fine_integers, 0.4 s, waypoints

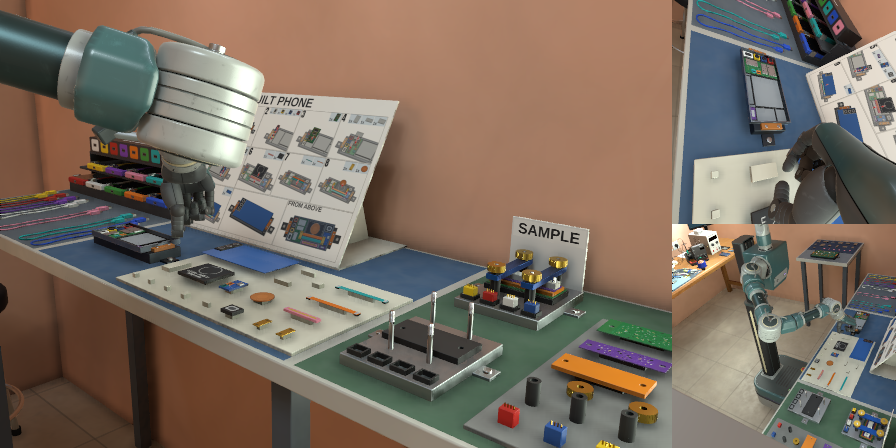R 506 -40 56, -5 -9 -99, 62 78 -10, 4, tips 18 33 106, 18 60 108, 6 43 74, -10 40 65, -21 40 59. Base. Camera -48 -876 332, 72 65 -25, 68 -74 1
50592,-3993,5595,-10266,-29427,1568,392,1773,3272,10559,1812,6022,10755,584,4306,7356,-981,4026,6528,-2138,3965,5931,0,0,0

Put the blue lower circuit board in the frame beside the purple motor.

50810,-11985,4977,-17152,-26058,705,431,1778,3235,10578,1836,6124,10795,562,4324,7399,-981,4025,6572,-2120,3987,5956,4,2,2
